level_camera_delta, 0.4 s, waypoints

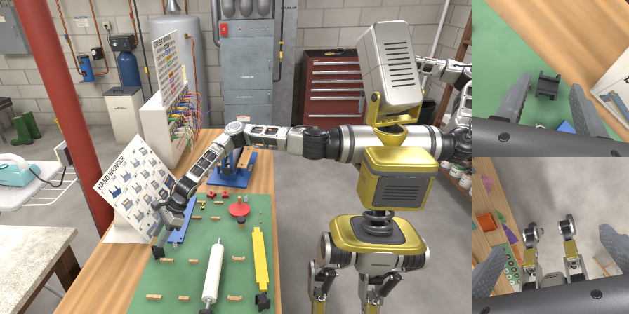R 577 472 1169, 0 100 0, 100 0 -10, 110. L -298 744 729, -51 80 -30, -49 1 87, 47. Base. Camera 833, -2 50 86, 100 4 0

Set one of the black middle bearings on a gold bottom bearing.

R500500500 L501538501501500499500 B500500500
